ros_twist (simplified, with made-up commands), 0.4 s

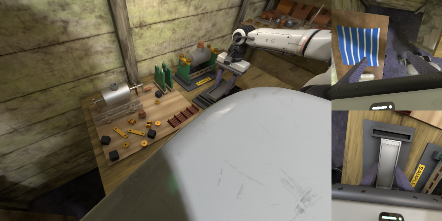R 292 -645 59, 0 0 -100, 100 -8 0, 54. L 466 397 295, 0 0 -100, 0 -100 0, 128. Base. Head -46 50. Camera 123 -55 529, 45 -46 -77, -72 -70 0

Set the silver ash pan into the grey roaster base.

right_twist: {linear: {x: 0.001, y: 0.001, z: -0.024}, angular: {x: 0.02, y: -0.01, z: 0.00}}
right_gripper: {position: 0.046}
left_twist: {linear: {x: 0.000, y: 0.000, z: 0.000}, angular: {x: 0.00, y: 0.00, z: 0.00}}
left_gripper: {position: 0.128}
cmd_vel: {linear: {x: 0.000, y: 0.000}, angular: {z: 0.000}}
head: {pan: 0.00, tilt: 0.00}
